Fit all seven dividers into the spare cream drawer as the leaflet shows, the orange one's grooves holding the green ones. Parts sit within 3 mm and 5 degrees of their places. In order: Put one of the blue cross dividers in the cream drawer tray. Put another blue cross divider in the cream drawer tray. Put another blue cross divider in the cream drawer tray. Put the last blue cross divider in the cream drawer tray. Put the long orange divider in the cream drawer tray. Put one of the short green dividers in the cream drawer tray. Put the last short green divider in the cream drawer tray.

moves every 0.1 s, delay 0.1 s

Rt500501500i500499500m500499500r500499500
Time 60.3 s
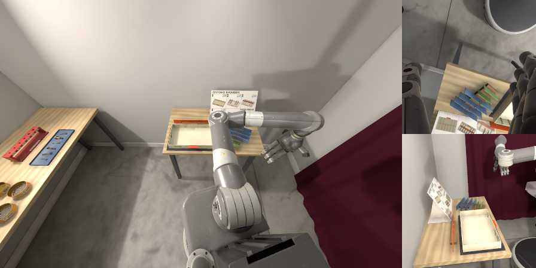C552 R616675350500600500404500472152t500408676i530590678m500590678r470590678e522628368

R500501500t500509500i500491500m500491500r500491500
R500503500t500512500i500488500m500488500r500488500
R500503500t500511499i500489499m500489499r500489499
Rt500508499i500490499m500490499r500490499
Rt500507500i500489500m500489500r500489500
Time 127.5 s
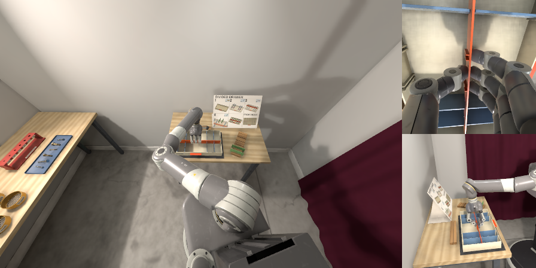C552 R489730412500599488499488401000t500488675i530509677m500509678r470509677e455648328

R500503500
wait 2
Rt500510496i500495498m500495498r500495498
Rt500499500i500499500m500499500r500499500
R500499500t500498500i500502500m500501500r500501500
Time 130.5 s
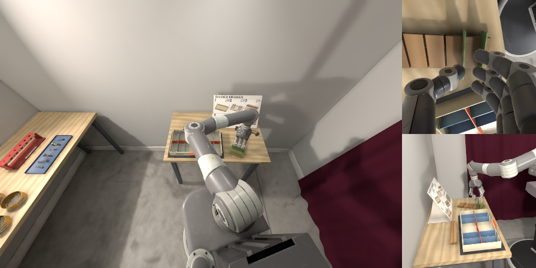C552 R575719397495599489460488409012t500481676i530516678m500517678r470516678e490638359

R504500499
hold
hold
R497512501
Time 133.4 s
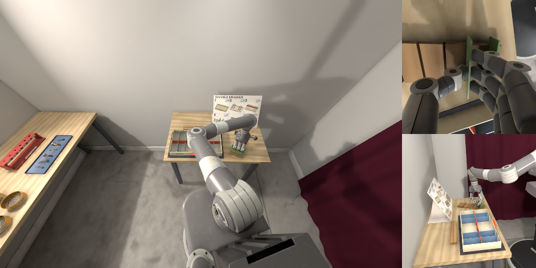C552 R575730397496599490459489409000t500489676i530509678m500509678r470509677e493647358

R481461505499489500500e482474499
R468469509499481499500e473480492
R458482513499474498500e467486486
R453491515499471498500e464490481
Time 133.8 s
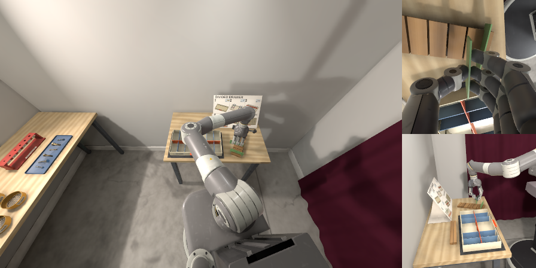C552 R567715400498599489475489404000t500489676i530509678m500509678r470510678e484636357

R452495514499471498500e466495479
R452497514500472498500
R452497514500472498500
R451498514500472499500
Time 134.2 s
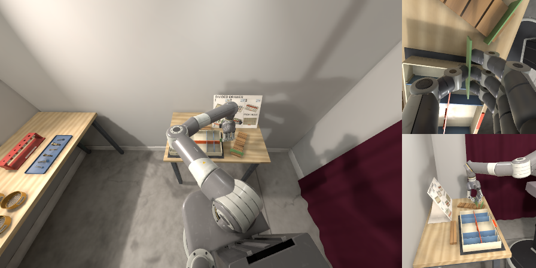C552 R546712406507599490519489402000t500489676i530509678m500509678r470510678e469633347

R452499514501471499500e475498477
R453501513501471499500e476501475
R452502513501472499500e480500478
R452503514501472499500
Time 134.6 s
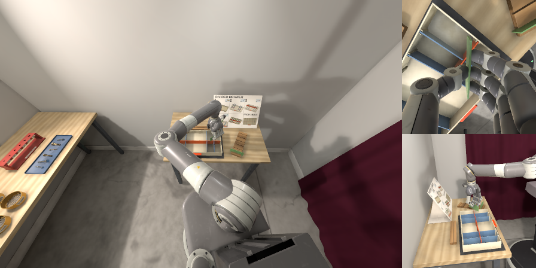C552 R525711412513599495559488420000t500489676i530509678m500509678r470510678e457632337

R453504514502472499500
R453504513502472499500
R453504513502472500500e487502481
R454504513502472500500
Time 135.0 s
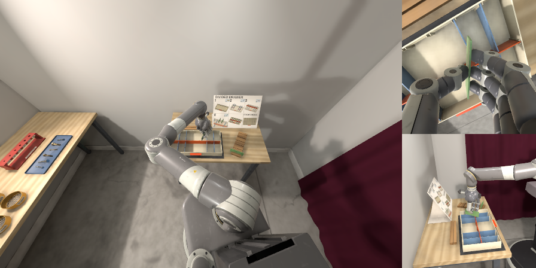C552 R503713419515599503587488453000t500489676i530509678m500509678r470510678e450631329

R459504512502474500500
R466503510502479500500
R474503507502484500500
R486501504501492501500
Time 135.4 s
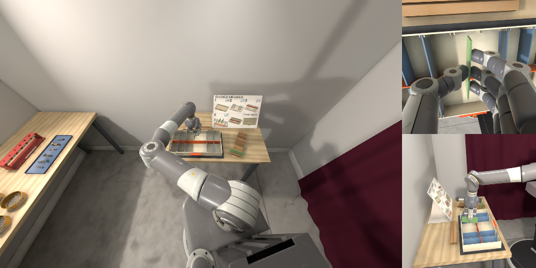C552 R485715424513598511599488490000t500489676i530509678m500509678r470510678e447631323

R496500501
hold
R501500500500500500500
hold
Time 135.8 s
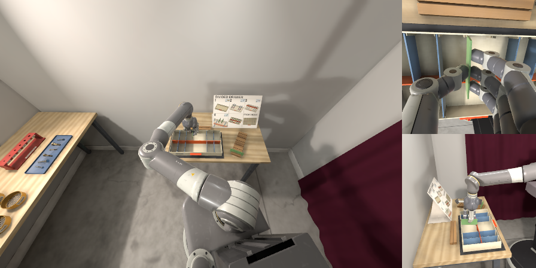C552 R481715425512599513599489497000t500489676i530509678m500509678r470510678e446631323

R501504500
R501508500
R501509500501501500500e501511499
R500508500e501509500
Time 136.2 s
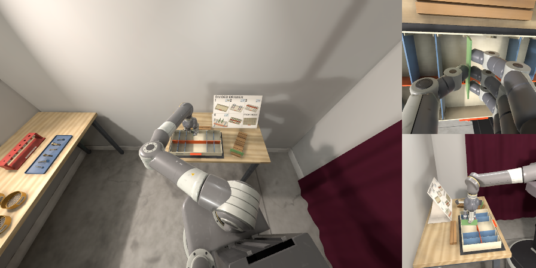C552 R481717425512598513599488497000t500489676i530509678m500509678r470510678e446632323

R500507500500500500500e501505500
R500505500
R500504499499500500500
R500503499498500500500
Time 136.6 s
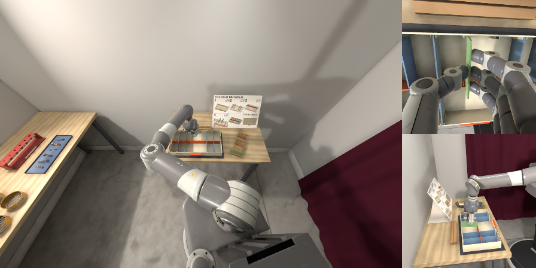C552 R481720425512598513599488496000t500489676i530509678m500509678r470510678e447635323

R500503500497500500500
R500502502497500500500
R500503502496500500500
R500504502495500500500
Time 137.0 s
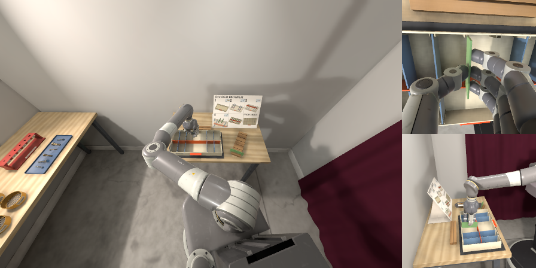C552 R481722425512599509599488497000t500489676i530509678m500509678r470510678e448635325

R500505503495500500500
R500506503495500501500
hold
R500501500499500500500
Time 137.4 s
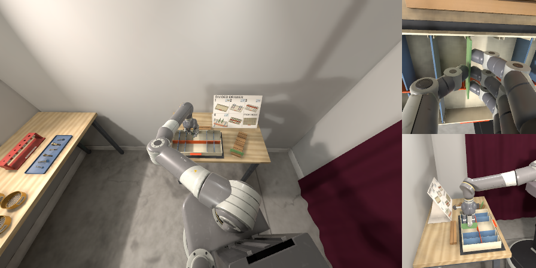C552 R481724426512599501599488498000t500489676i530509678m500509678r470510678e452634331

hold
Ri500489494
hold
R501505500
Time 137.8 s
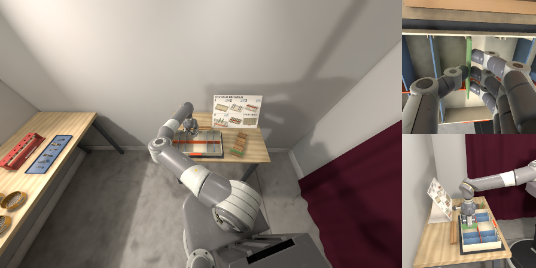C552 R481724426512599500599488498000t500489676i530509678m500509678r470510678e453634331

R500510500
R500512500
R500511500
R500510500
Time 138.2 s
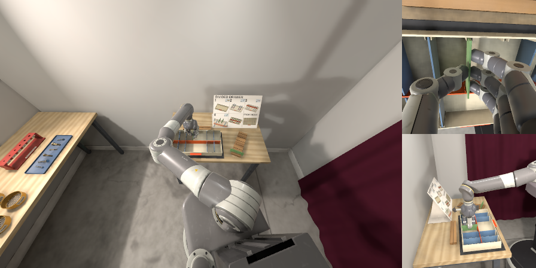C552 R481728426512599500599488498000t500489676i530509677m500509678r470510678e454636332

R500508500
R500505500
R500503500
hold
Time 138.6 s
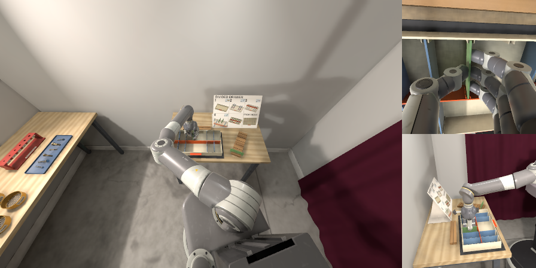C552 R481731426512599500599488498000t500489676i530509677m500509678r470510678e454638332

R500501500
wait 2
Rt500510496i500495498m500494498r500494498
R500500500t500501500i500499500m500499500r500499500
R500499500t500498500i500501500m500501500r500502500
R500498500t500497500i500503500m500503500r500503500
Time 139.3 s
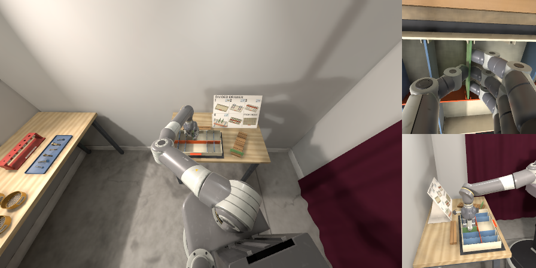C552 R481732426512599500599488498000t500488676i530509678m500510678r470510678e454638332

R500494500t500497499i500504499m500504499r500504499
R500488500t500495500i500506500m500506500r500505500e498496499
R501481500i500504500m500505500e497493499
R504478499500499500500i500503501e496488499
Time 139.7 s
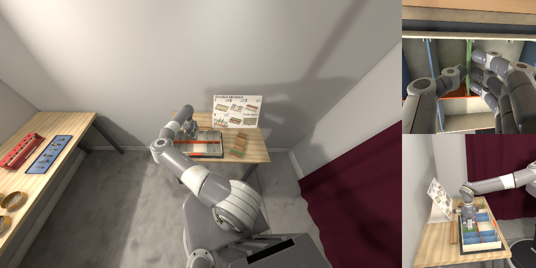C552 R481729426512599500599488498006t500484676i530513677m500513678r470514677e454637332

R518478492500493500500e493484496
R535480485500486500500e492482494
R544485480499483500500
R546488480499482499500
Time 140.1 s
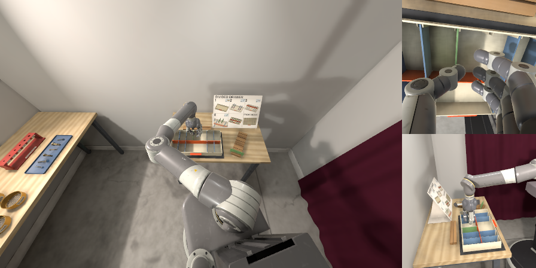C552 R489719423512599502599488509012t500481676i530516678m500517678r470516678e451630330

R547493480499482499500
R548497479499482500500e502486504
R548500479500482500500e505491507
R548501480500482499500
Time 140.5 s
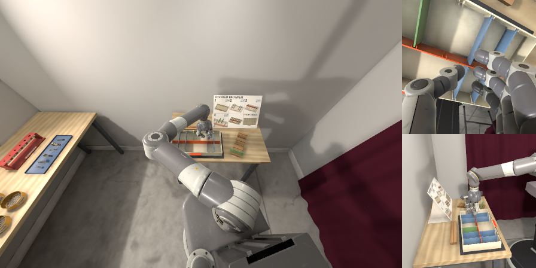C552 R510716414510599505593488536012t500481676i530516678m500517678r470516678e451622331

R548502480499482499500
R548503479499482499500
R548503479500482499500e518491519
R548502479500482500500e522492522
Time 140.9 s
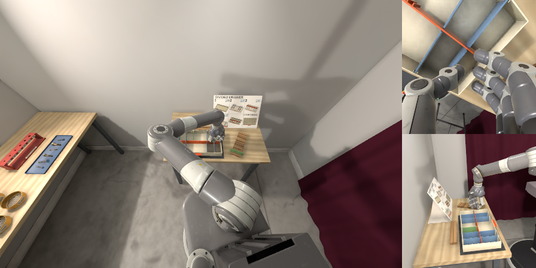C552 R532717405509599508579488560012t500481676i530516678m500517678r470516678e456617337

R548502479499482500500e524492523
R548502480500482499500
R545503480500483499500
R541501483500485500500
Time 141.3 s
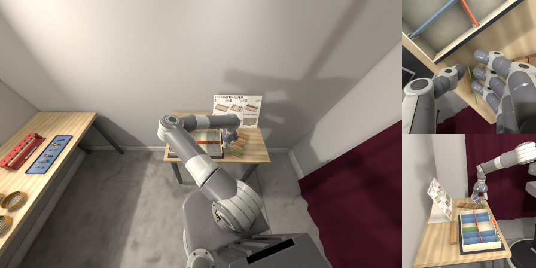C552 R553718395507599510559488580012t500481676i530516678m500517678r470516678e467613347

R533502486499488500500
R525501489499491499500e517502511
R513500494500495499500e508502505
Re504500502
